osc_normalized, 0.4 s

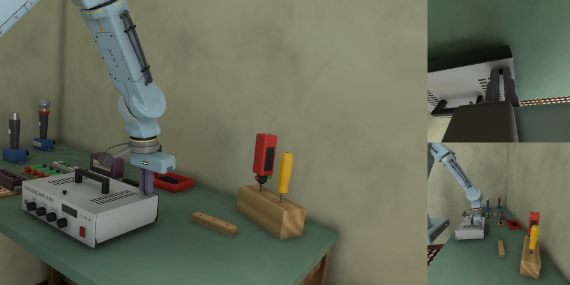R 516 -110 94, 13 0 -99, 1 -100 0, 7. Base. Camera -45 -663 352, 82 55 -18, 57 -82 10

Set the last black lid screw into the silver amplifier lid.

[0.000, -0.003, -0.016, -0.001, 0.000, -0.007, 0.86, 0.000, 0.000, 0.000]
